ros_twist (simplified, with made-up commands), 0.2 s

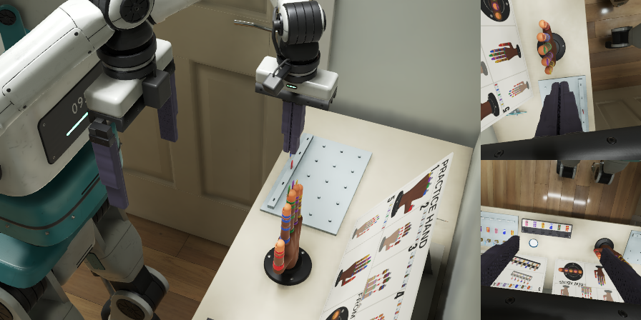R 360 -139 477, 0 0 -100, 0 100 0, 128. L 472 160 296, -1 0 -100, -100 -1 1, 1. Base. Camera 729 -650 1094, -29 65 -70, 92 40 -1

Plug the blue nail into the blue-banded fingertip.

right_twist: {linear: {x: 0.000, y: 0.000, z: 0.000}, angular: {x: 0.00, y: 0.00, z: 0.00}}
right_gripper: {position: 0.128}
left_twist: {linear: {x: 0.051, y: -0.217, z: 0.009}, angular: {x: 0.00, y: 0.00, z: 0.00}}
left_gripper: {position: 0.000}
cmd_vel: {linear: {x: 0.000, y: 0.000}, angular: {z: 0.00}}
